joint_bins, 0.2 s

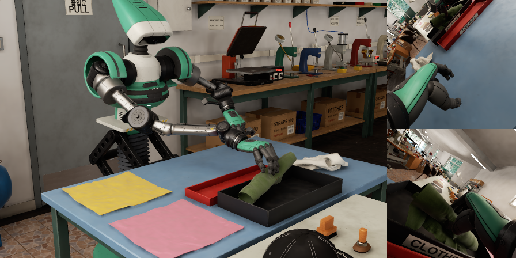R joints 62 5 -32 43 -23 -31 56, 814 -151 84, 58 -7 -81, 80 -11 59, 14, tips 15 27 124, 22 57 126, 3 56 126, -12 61 121, -28 51 109. L joints 34 58 -42 130 41 -69 36, 438 144 54, 1 -1 -100, -92 39 -1, 60, tips 15 -9 124, 24 -84 125, 6 -84 125, -10 -40 66, -21 -39 59. Torso joints 247. Base. Camera 1519 -1347 555, -64 73 -23, 76 65 -1

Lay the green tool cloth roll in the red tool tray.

124 131 128 138 136 124 121 1 128 128 128 128 128 128 128 128 128 128 128 128 128 128 128 128 128 128 128 128 128 128 161 128 128 128 128 128 128 128 128 128 128 128 128 128 128 128 128 128 128 128
